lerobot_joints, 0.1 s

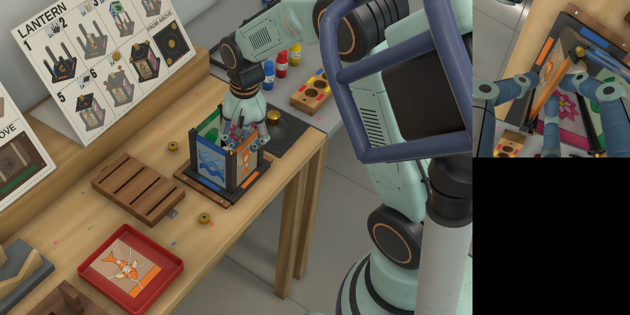R joints 31 13 116 7 45 -17, 337 -209 137, -2 1 -100, 95 -32 -3, 23, tips 0 -23 147, 15 9 146, -14 9 146. Torso joints 235. Base. Camera 59 656 1099, 22 -63 -74, -94 -33 0
{"j1.pos": 31.0, "j2.pos": 12.6, "j3.pos": 116.1, "j4.pos": 6.9, "j5.pos": 44.9, "j6.pos": -16.7, "grip.pos": 16, "thumb_x.pos": 0.0, "thumb_y.pos": -23.3, "thumb_z.pos": 146.5, "index_x.pos": 15.2, "index_y.pos": 9.2, "index_z.pos": 145.8, "middle_x.pos": -14.3, "middle_y.pos": 9.1, "middle_z.pos": 146.0, "t1.pos": 235.4, "forward.pos": 0.0, "left.pos": 0.0, "turn_left.pos": 0.0}

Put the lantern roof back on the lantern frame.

{"j1.pos": 31.0, "j2.pos": 12.5, "j3.pos": 116.1, "j4.pos": 6.9, "j5.pos": 44.9, "j6.pos": -16.8, "grip.pos": 30, "thumb_x.pos": 0.0, "thumb_y.pos": -30.3, "thumb_z.pos": 146.8, "index_x.pos": 25.2, "index_y.pos": 14.3, "index_z.pos": 146.6, "middle_x.pos": -24.7, "middle_y.pos": 14.3, "middle_z.pos": 146.7, "t1.pos": 235.4, "forward.pos": -0.1, "left.pos": 0.0, "turn_left.pos": 0.0}
